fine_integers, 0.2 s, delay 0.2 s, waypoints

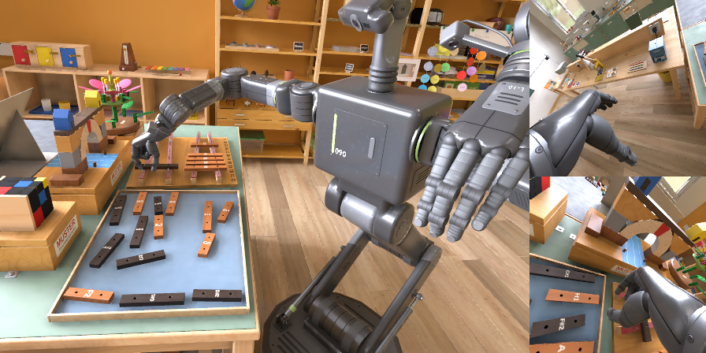R 425 -528 110, -1 0 -100, 57 -82 -1, 17, tips 15 24 125, 15 69 125, 7 43 74, -10 40 66, -21 39 60. L 415 341 403, 0 0 -100, -100 0 0, 96, tips 15 12 123, 21 -106 124, 4 -106 125, -13 -107 122, -28 -104 102. Base. Camera 804 450 586, -60 -67 -44, -76 65 7
42493,-52850,10978,-29923,-9417,94,1708,1503,2414,12468,1527,6895,12532,662,4349,7379,-955,4006,6588,-2147,3893,5973,41531,34111,40280,22222,-22194,-17,9600,1510,1200,12309,2106,-10566,12423,401,-10620,12530,-1251,-10689,12154,-2812,-10438,10221,0,0,0

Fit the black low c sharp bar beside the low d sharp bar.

50644,-49661,9354,-27979,-14329,45,1646,1490,2433,12467,1511,6950,12524,658,4361,7397,-958,3997,6589,-2129,3892,5975,41503,34105,40291,22222,-22198,-28,9600,1510,1200,12309,2106,-10566,12423,400,-10620,12530,-1251,-10689,12155,-2812,-10439,10221,-54,-43,-1
